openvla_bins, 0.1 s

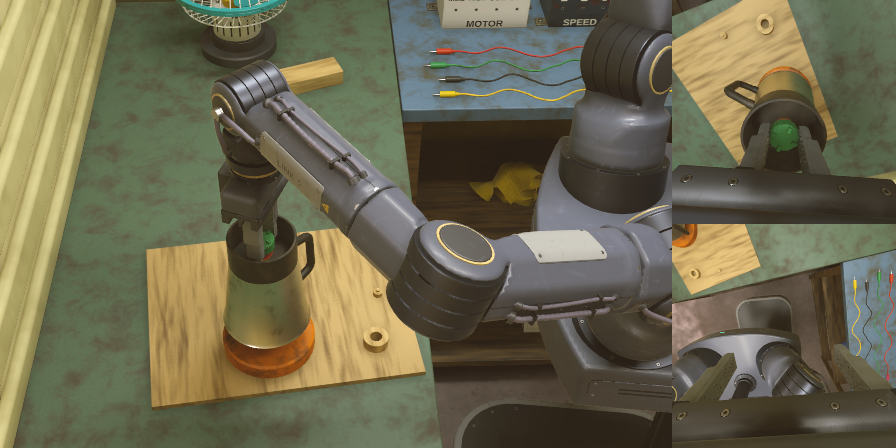R 227 -360 1297, 0 71 70, 10 -70 71, 110. L -93 19 1248, 0 71 71, -35 66 -66, 30. Base. Camera 1108, 0 -71 -70

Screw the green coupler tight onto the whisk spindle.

128 128 128 128 128 128 255 128 128 129 127 129 129 89 128 128 128
